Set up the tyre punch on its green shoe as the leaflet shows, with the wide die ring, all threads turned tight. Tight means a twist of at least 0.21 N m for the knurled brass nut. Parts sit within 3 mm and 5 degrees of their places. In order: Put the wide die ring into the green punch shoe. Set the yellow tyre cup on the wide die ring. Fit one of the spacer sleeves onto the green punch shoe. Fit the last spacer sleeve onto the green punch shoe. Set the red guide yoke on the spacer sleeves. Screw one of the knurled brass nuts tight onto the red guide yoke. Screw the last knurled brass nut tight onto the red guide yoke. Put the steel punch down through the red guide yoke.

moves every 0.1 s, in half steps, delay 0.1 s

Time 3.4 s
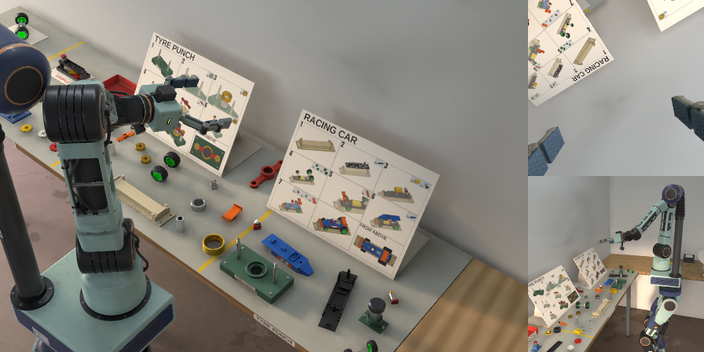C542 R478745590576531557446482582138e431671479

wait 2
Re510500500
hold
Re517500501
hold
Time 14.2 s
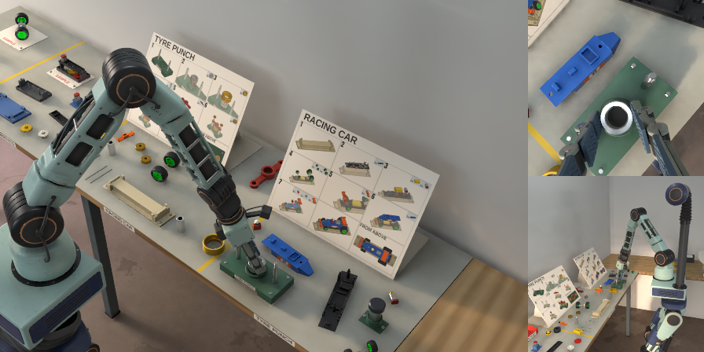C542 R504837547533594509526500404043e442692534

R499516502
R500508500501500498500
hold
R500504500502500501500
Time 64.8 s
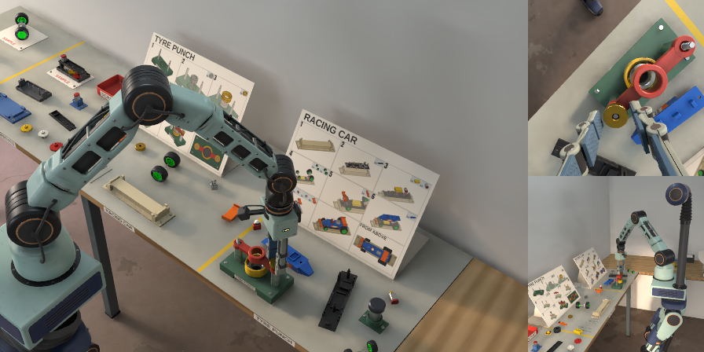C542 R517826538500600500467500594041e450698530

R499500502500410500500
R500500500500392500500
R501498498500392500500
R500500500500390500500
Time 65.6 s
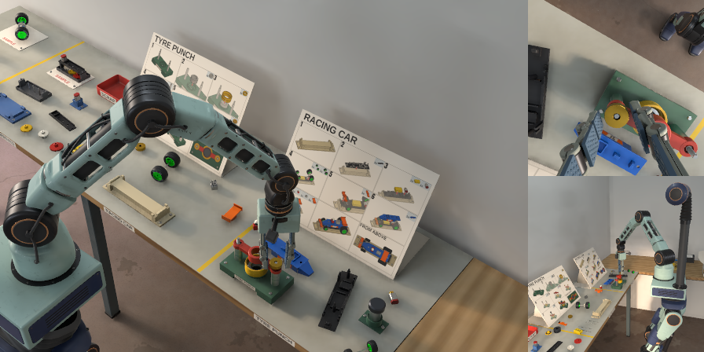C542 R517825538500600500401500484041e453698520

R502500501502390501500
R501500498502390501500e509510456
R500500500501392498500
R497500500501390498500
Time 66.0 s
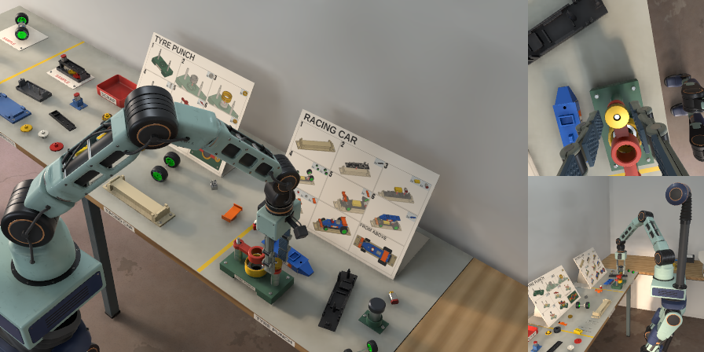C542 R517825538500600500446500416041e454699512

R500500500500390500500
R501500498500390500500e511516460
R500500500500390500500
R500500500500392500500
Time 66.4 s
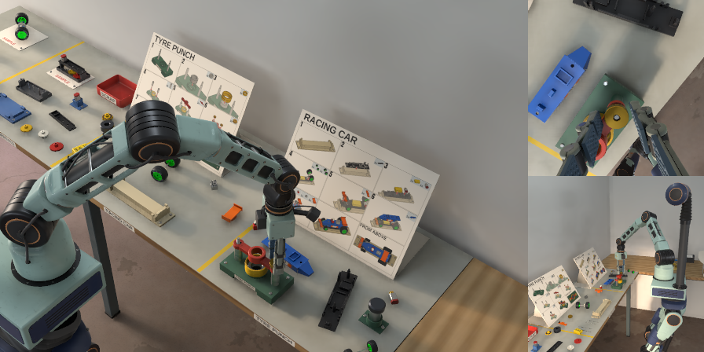C542 R517825538500600500527500404041e456701504

R500500500500392500500e510520465
R500500500500390500500
R500500500500390500500
R499500502500390500500e509522466
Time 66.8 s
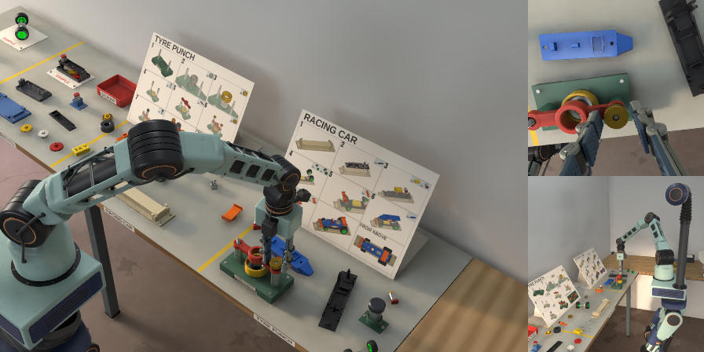C542 R517825538500600500589500455041e458705496

R500500500500390500500
R501502498500390500500
R500502500500392500500e508526468
R499500502500390500500
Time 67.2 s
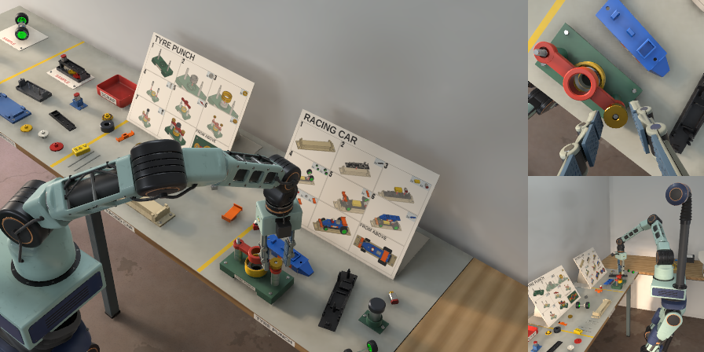C542 R517825538500600500593501536041e460710490

R500500500500390500500
R500500500500392500500e506528469
R500500500500390500500
R498500499500390500500
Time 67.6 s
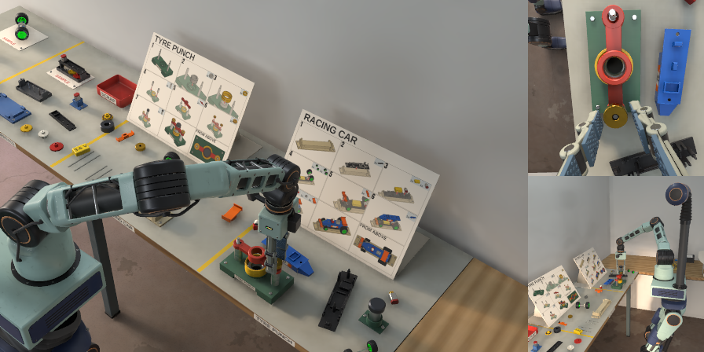C542 R516825538500600499536501593041e461716483

R499500502501390498500e506536467
R500500500500390500500
R501502498500398500479e506534477
R502500501500436500500
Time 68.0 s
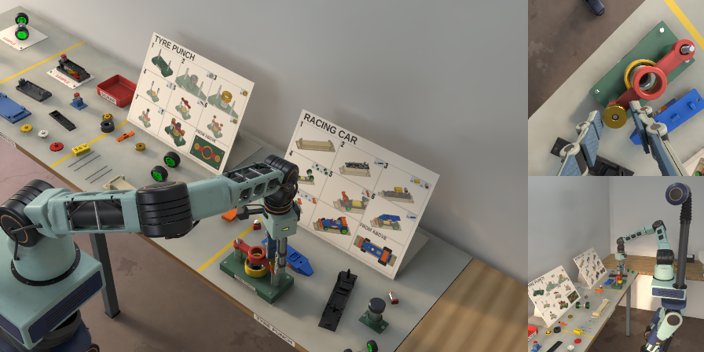C542 R516825538500600499455501589041e463723477

R500500500500474500500
hold
R500500500
hold
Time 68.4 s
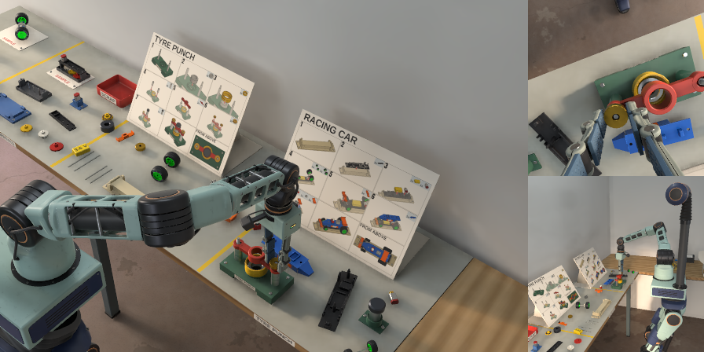C542 R516825538500600500430501572031e463726475

hold
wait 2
R500500500500546500500
R500500500500594500500
R500500500500610500500e495474519
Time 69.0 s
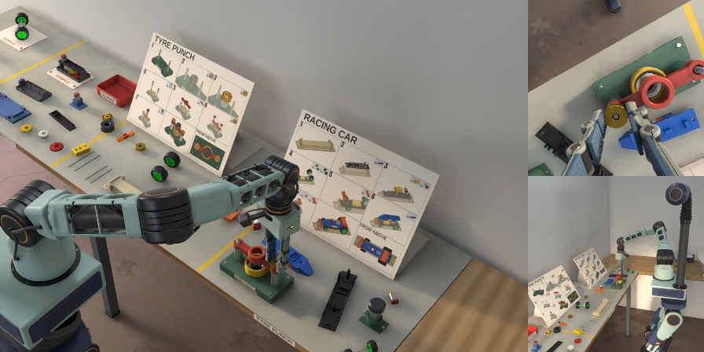C542 R516825538500600500450501586030e463724476

R500500500500610500500
R500500500500610500500
R500500500500610500500e496474522
R500500500500610500500
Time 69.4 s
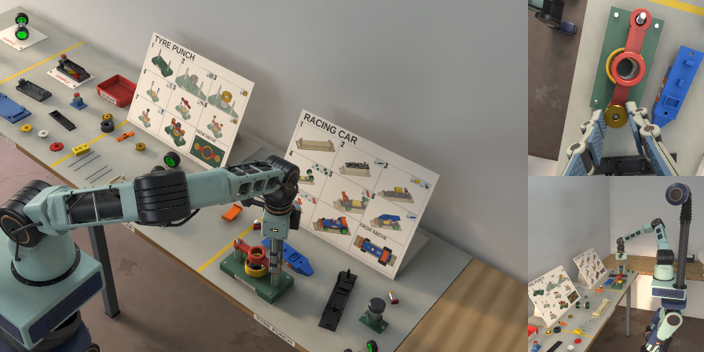C542 R516825538500600499530500595030e462718481

R499500502500610500500
R499500502500610500500e495476526
R500500500502612501500
R500500500502610501500
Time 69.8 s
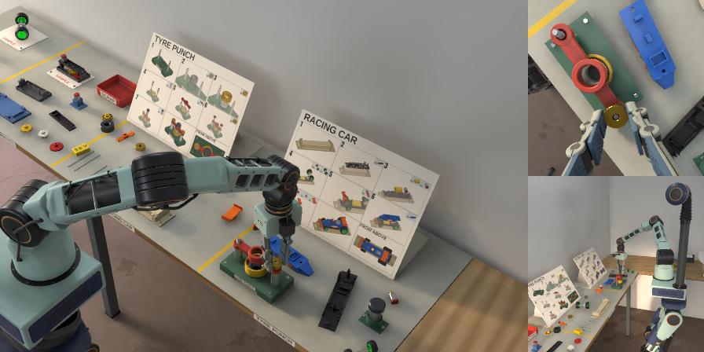C542 R516825538500600500591500542030e460712486

R500500500499610502500
R499500502499610502500e494480533
R499500502499610502500
R499500502499608502500
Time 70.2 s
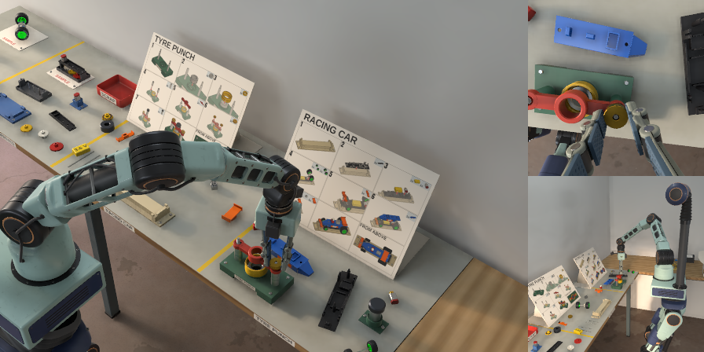C542 R516825538500600500591500460030e459707493

R499500502499610502500e494482533
R499500502500610500500
R499500502502610501500
R499500502502610501500
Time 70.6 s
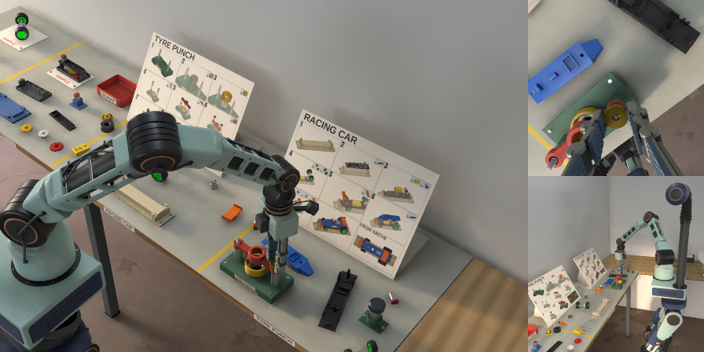C542 R516825538500600500532500405030e457703500

R499500502500608500500e492490532
R499502502500610500500
R499502502502612501500
R499502502502610501500
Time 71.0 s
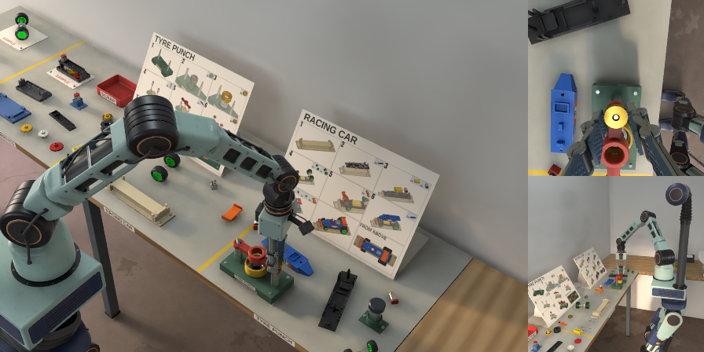C542 R516826538500600500451500413030e455700508

R499502502500610500500
R499502502500610500500e494494533
R499502502500610500500
R499502502500610500500
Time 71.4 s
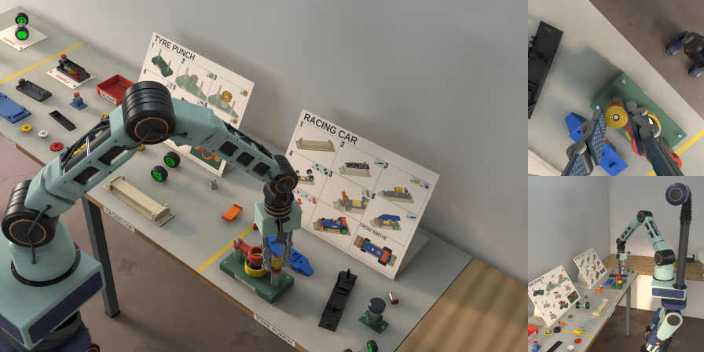C542 R516826537501600500402501478030e453698516

R499502502500608500500
R499502502500610500500e495500532
R499502502500610500500
R499502502502610501500
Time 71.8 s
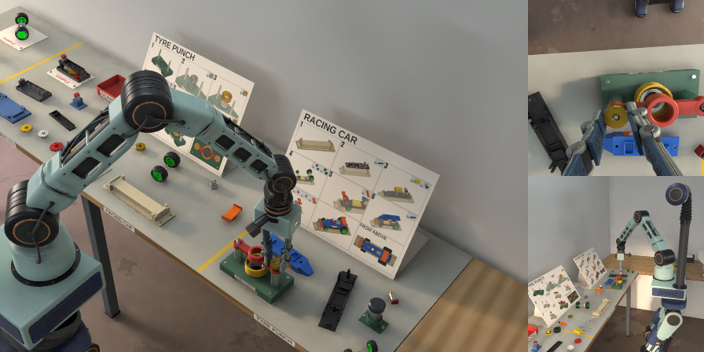C542 R516826538501600500418501558030e451697524

R499502502500602503500e493506551
R499502502499570502500
R499502502499534502511e496506528
R500502500500512500500
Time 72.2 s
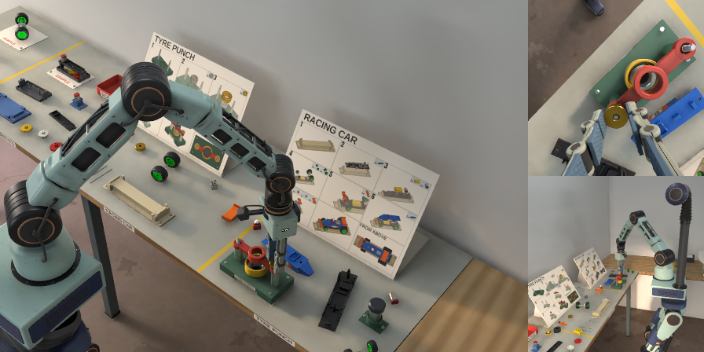C542 R516826538500600500468500595030e450698533

hold
hold
R500498500500492500500
R500500500500454500500
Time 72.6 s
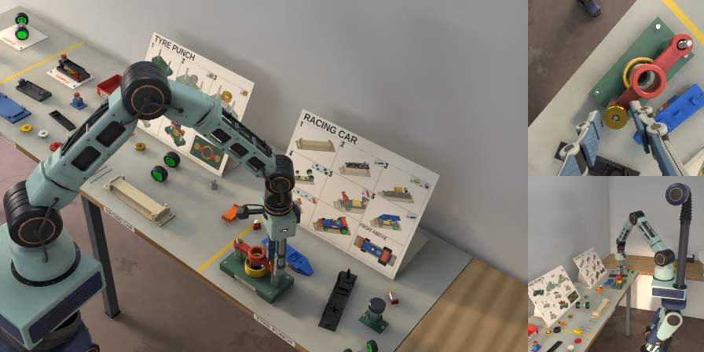C542 R516826538500600500470500595041e449698535

R500500500500412500500
R501500498500392500500
R500500500500388500500
R500500500500390500500e509498459
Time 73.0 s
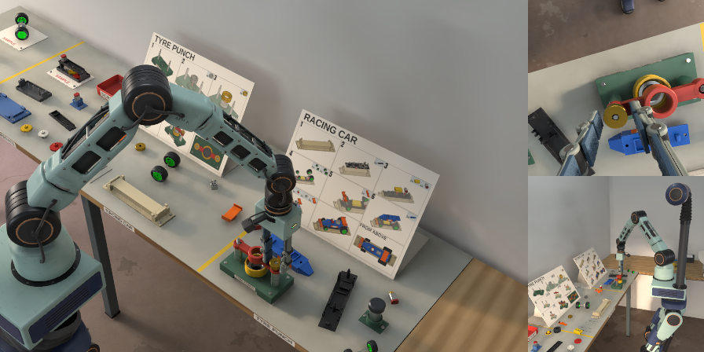C542 R516826538500600500418500557041e450698530

R500500500500392500500
R501500498500392500500
R500500500500390500500
R500500500500390500500
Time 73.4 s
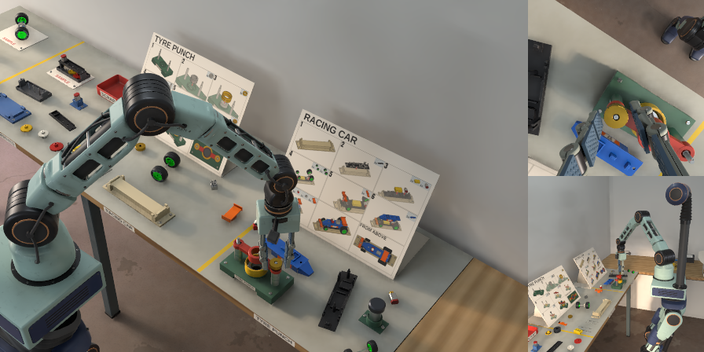C542 R516826538501600500402500478041e452698522

R498500499502392501500e509506456
R499500502502392501500
R500500500500390500500
R500500500500390500500
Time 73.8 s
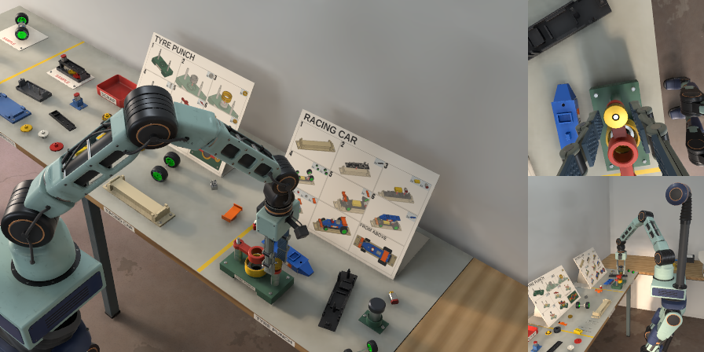C542 R516826538500600500451500413041e454699514

R500500500500390500500e509512459
R500500500500390500500
R500500500500390500500
R500500500500390500500
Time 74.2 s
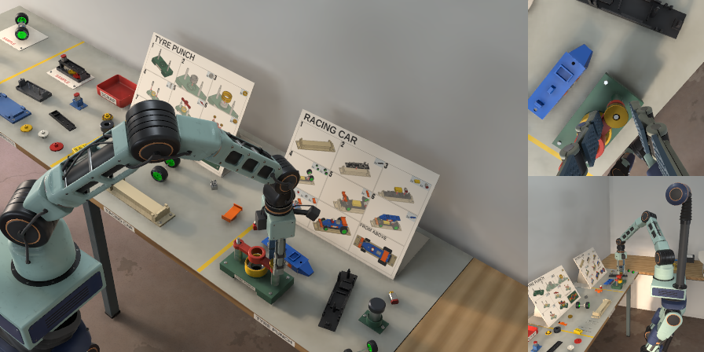C542 R516826538500600500532500405041e456701506

R500500500502392501500e509518459
R500500500502392501500
R501502498500390500500
R500500500500390500500
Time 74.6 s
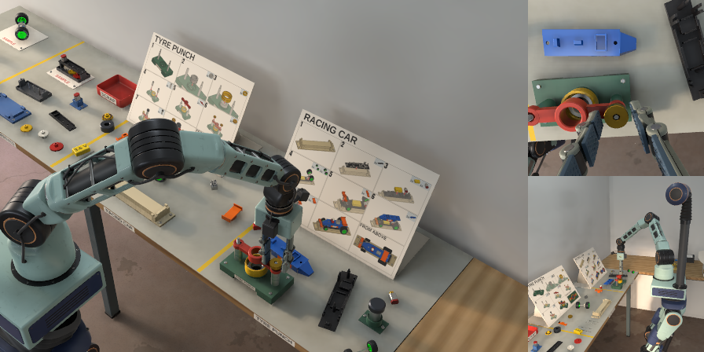C542 R516826538499600500592501460041e458705498

R499500502500390500500e507522465
R500500500501392498500
R500502500501390498500
R500500500500390500500e508526468
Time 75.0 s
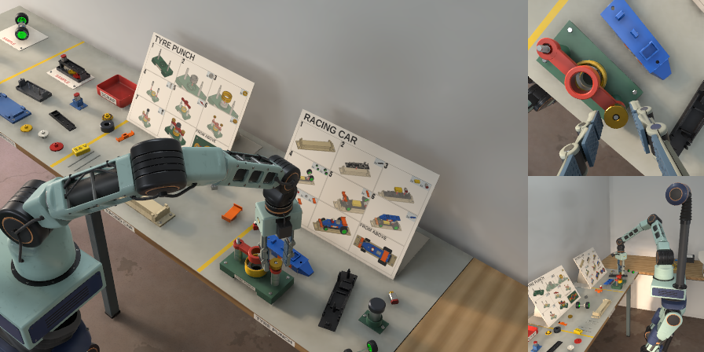C542 R516826538500600500591500541041e459709491

R500500500500390500500
R501500498500390500500
R500500500500392500500e507528472
R500500500500390500500
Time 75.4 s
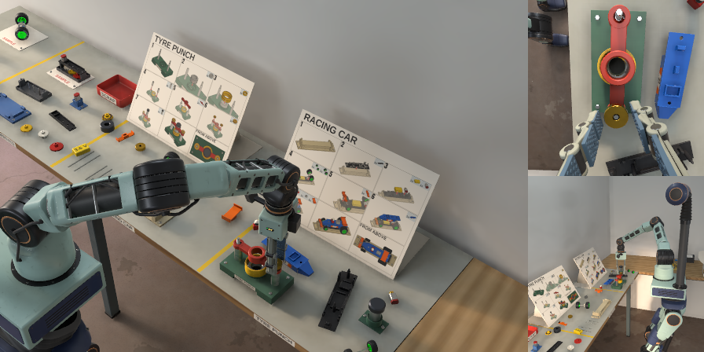C542 R516826538500600500531500595041e461714484

R500502500500390500500
R499502502501390498500e504528475
R500500500501398498479
R501500498500430500500
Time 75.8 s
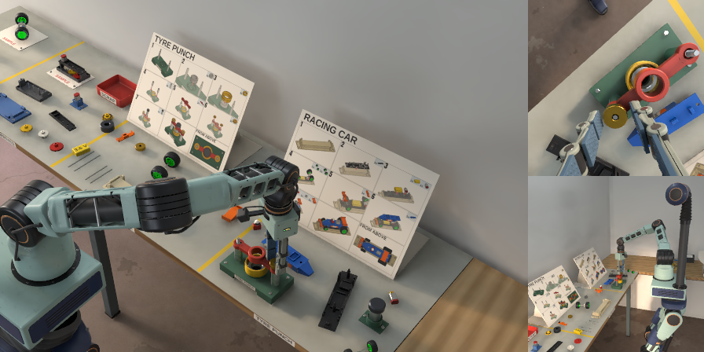C542 R516826538500600500451500587041e462721479

R500500500500466500500
R500500500500488500500
hold
hold
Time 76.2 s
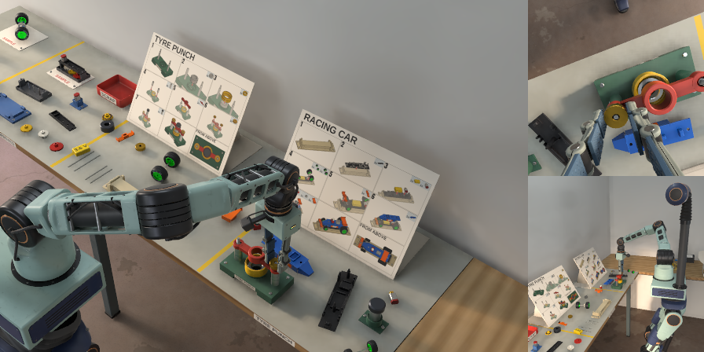C542 R516826538500600500430500572030e463723477

R500500500500548500500e499492507
R500500500500594500500
R500500500500608500500e496474522
R500500500500610500500
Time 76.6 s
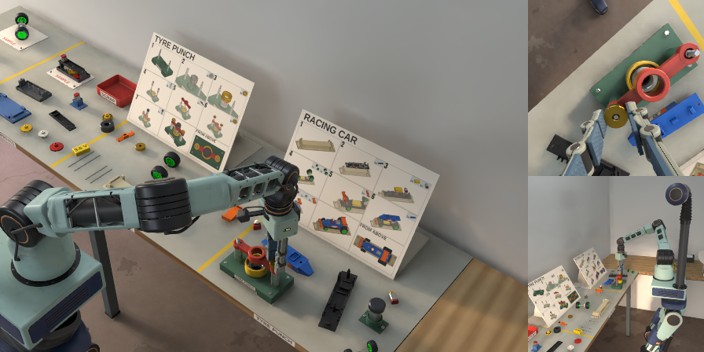C542 R516826538500600500468500595030e462721479

R500500500499612502500
R500500500499610502500e496476525
R500500500500608500500
R500500500500610500500
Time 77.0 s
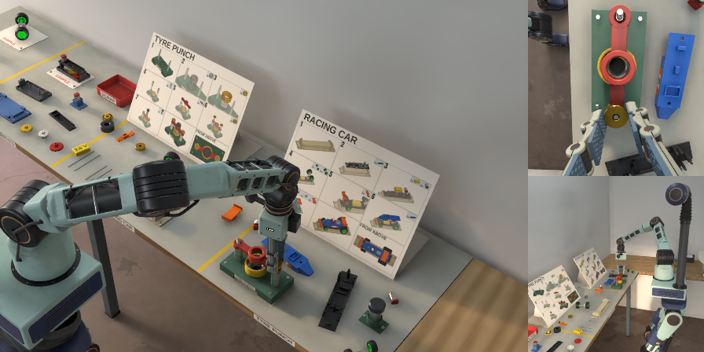C542 R516826538500600500549500587030e461715484

R500500500499612502500e494476531
R499502502500610500500
R499502502500610500500
R499502502499610502500e495480532
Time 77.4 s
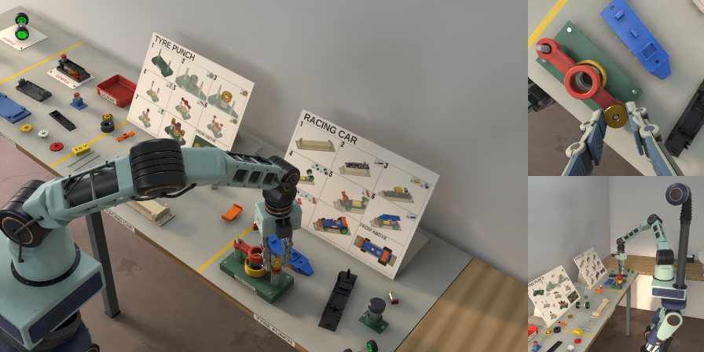C542 R516826538500600500598500522030e459709490

R499502502499612502500
R500502500500610503500
R499502502502610501500
R499502502500608500500e492486532
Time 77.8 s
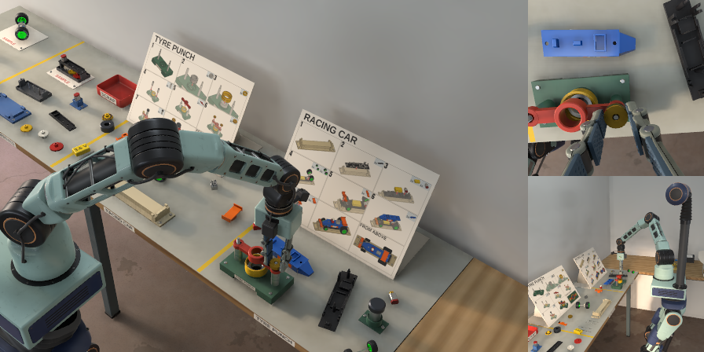C542 R516826538500600500581500442030e458704498

R499502502499610502500
R499502502500610503500
R499502502500608500500
R499502502500610500500
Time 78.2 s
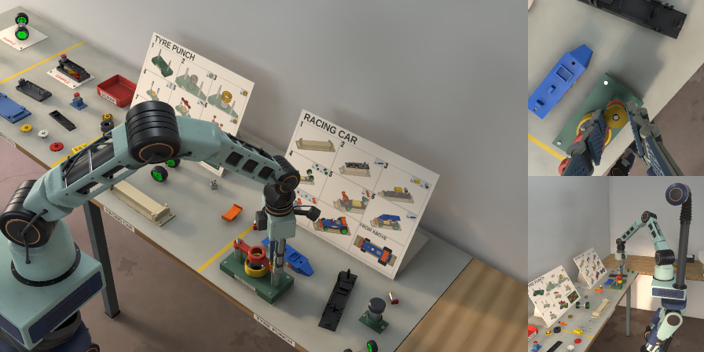C542 R516826538500600500511500401030e456701505

R499502502500610500500e494492531
R499502502500610500500
R499502502502610501500
R499502502502608501500
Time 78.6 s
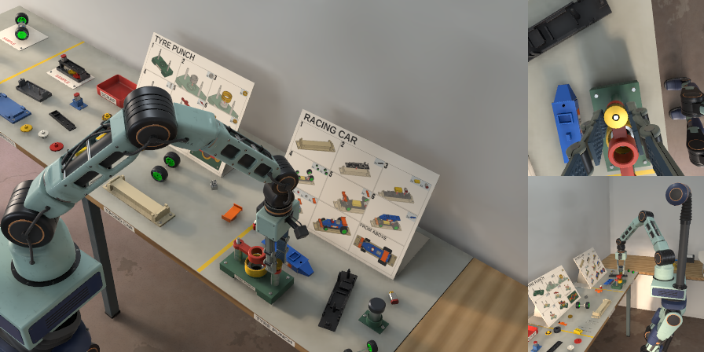C542 R516826538500600500433501425030e454699513

R499502502500608500500
R499502502499608502500e494498536
R499502502499610502500
R499502502499610502500
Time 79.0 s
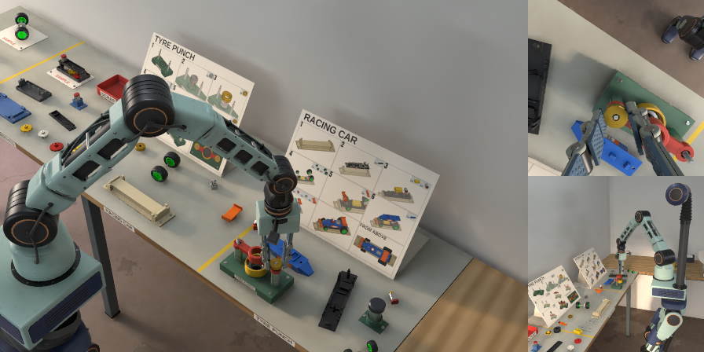C542 R516826538501600500400501499030e452698521

R499502502499608502500
R499502502500610500500e495502532
R499502502500610500500
R499502502500604500500
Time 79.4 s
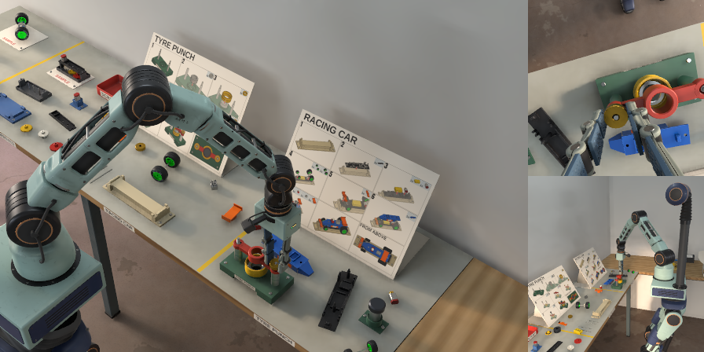C542 R516826538501600500432501573030e450698529

R499502502500582503500e493510548
R500502500500554503510e493512548
R500502500500526500500
hold
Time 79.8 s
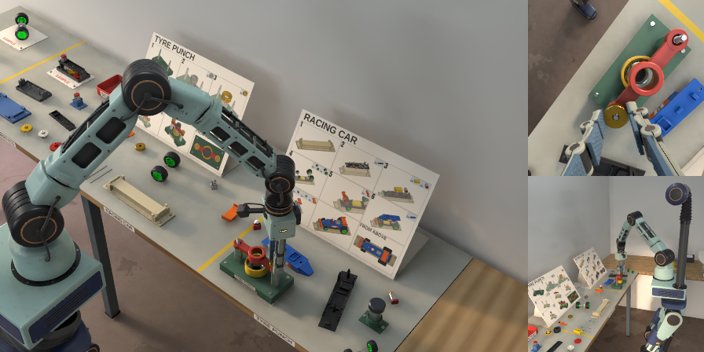C542 R516826538500600500479500598035e449699539

hold
R500500500500492500500
R499500502500452500500
R500500500500412500500
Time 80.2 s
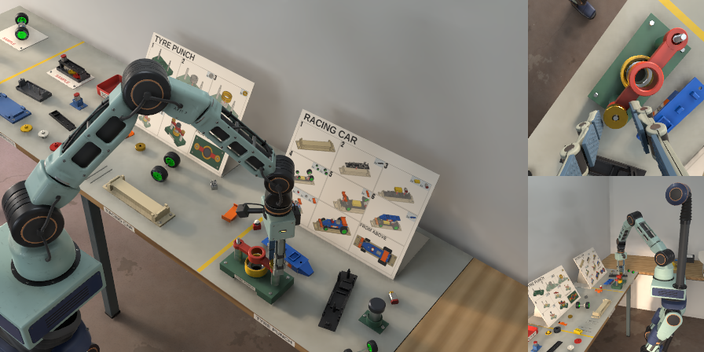C542 R516826538500600500474500597041e449699539

R501500498500394500500
R501500498500390500500
R500498500500390500500
R500498500500390500500
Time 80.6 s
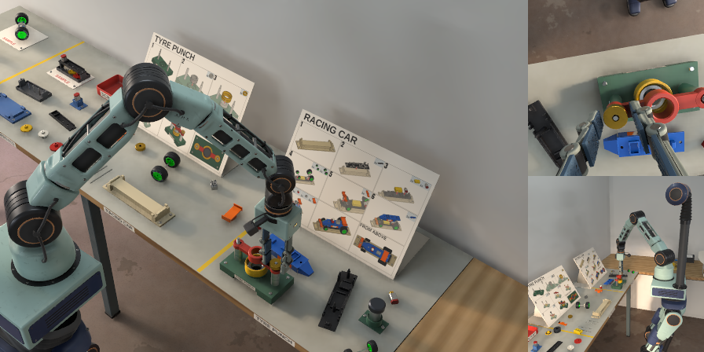C542 R516826538500600500413500549040e450698533

R500500500501390498500
R500500500501390498500e509498456
R500500500500390500500
R500500500500390500500
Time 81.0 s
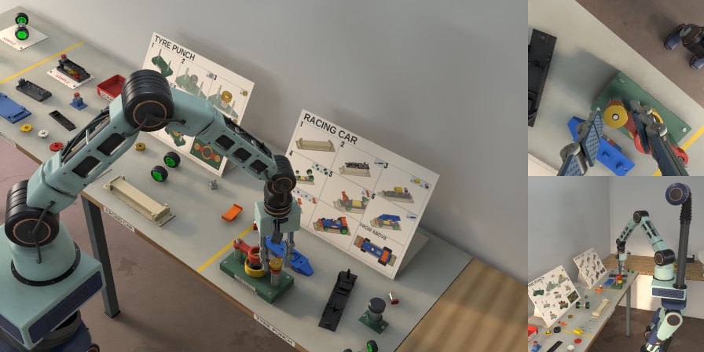C542 R516826538501600500406501467040e451697525

R500502500500392500500
R500500500500390500500
R500500500500390500500e511508457
R500500500500390500500
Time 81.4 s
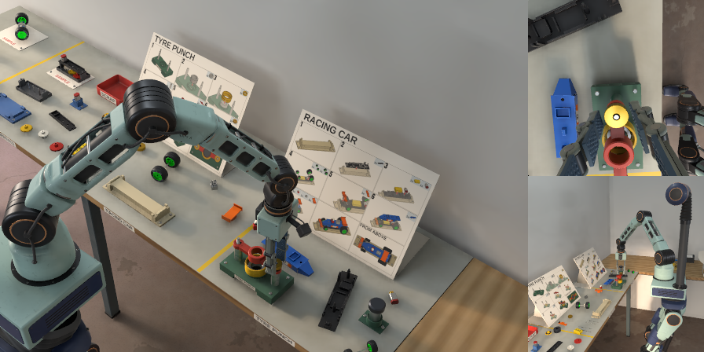C542 R516826538500600500461500408040e453698517

R501500498500392500500
R500500500500392500500
R500500500500392500500
R500500500500390500500
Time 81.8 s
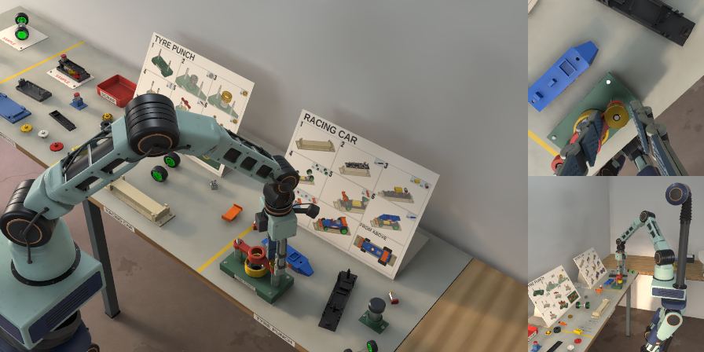C542 R516826538500600500541500409040e455700509

R500500500500390500500e509518459
R500500500500392500500
R501500498500392500500
R500500500500390500500
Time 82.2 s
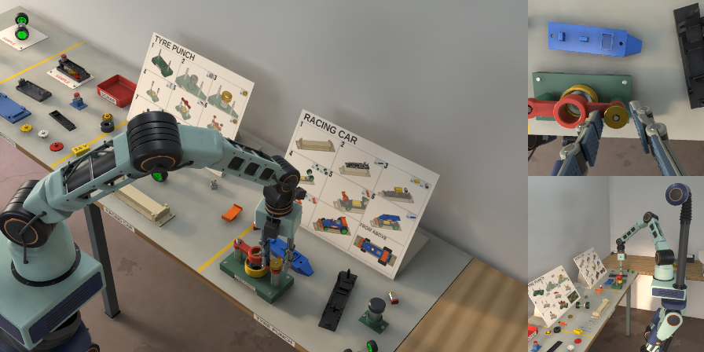C542 R516826538500600500595500470041e457703501

R500502500500390500500
R498502499500390500500e508522463
R500500500500392500500
R500500500500392500500
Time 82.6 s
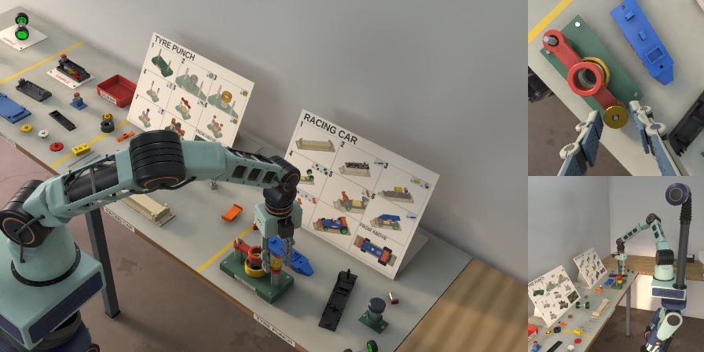C542 R516826538500600500586501551040e459707494

R500500500500390500500
R500500500500390500500e507526465
R500500500500392500500
R500500500501390498500
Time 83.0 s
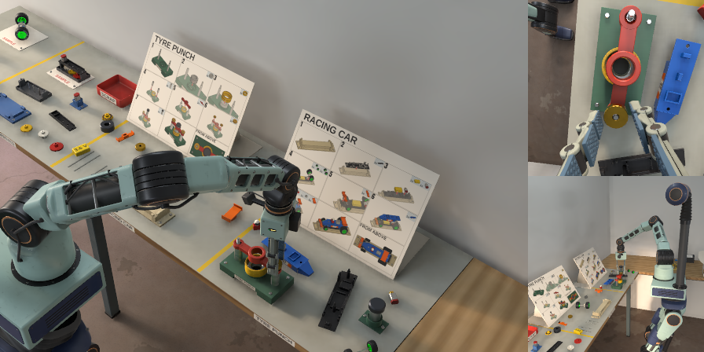C542 R516826538500600499520501598041e461713487

R500500500501390498500
R500500500500396500479e507530472
R502500501500420500500
R500502500500448500500
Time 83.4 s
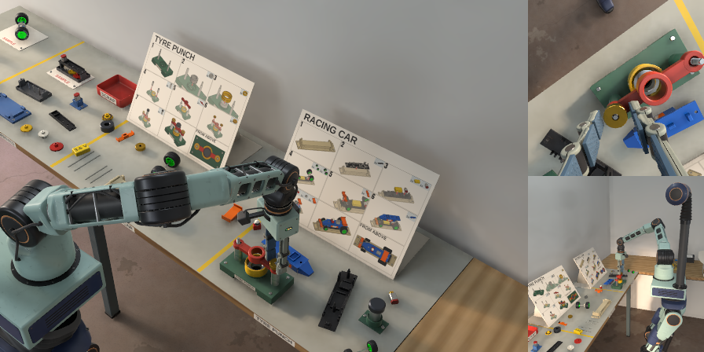C542 R516826538500600500444500583036e462718481

R500500500500474500500
R500500500500492500500
hold
hold
hold
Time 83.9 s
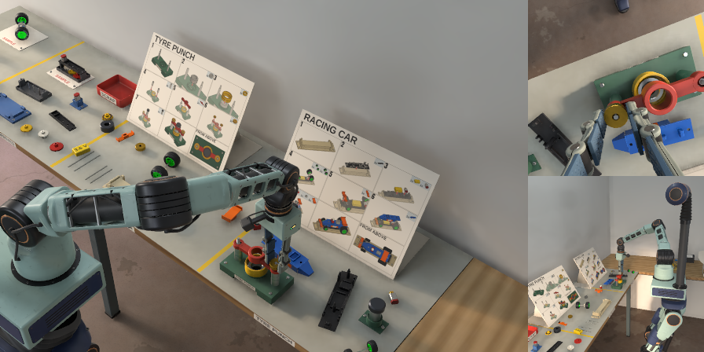C542 R516826538500600500431500572031e462720479

hold
R500500500500546500500
R500500500500594500500
R500502500500610500500e494476523
R500502500500610500500
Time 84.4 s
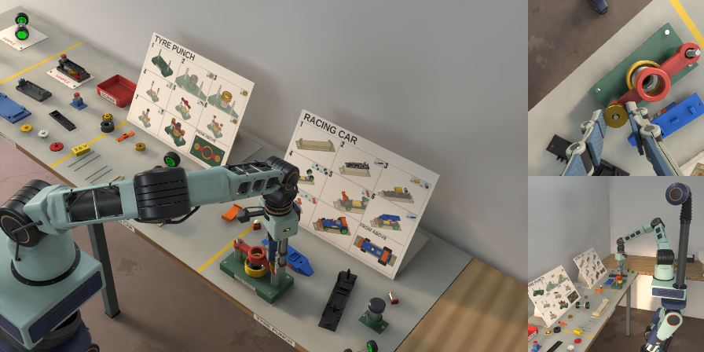C542 R516826538500600500469500595031e462717482

R499502502500610500500
R499502502500610500500
R499502502502610501500e495478526
R499502502502608501500
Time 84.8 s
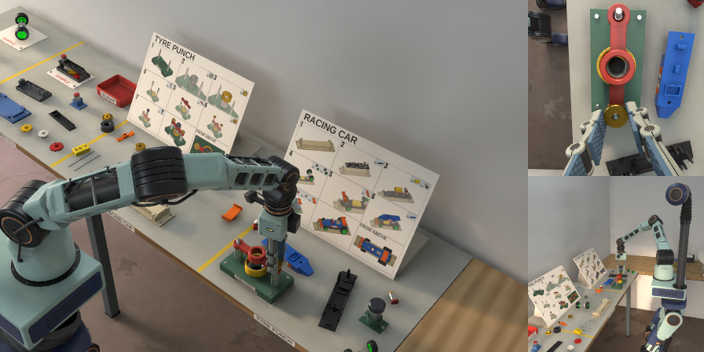C542 R516826538500600499550500587031e460711488

R499502502502610501500
R499502502499610502500e494482531
R499502502499608502500
R499502502499608502500
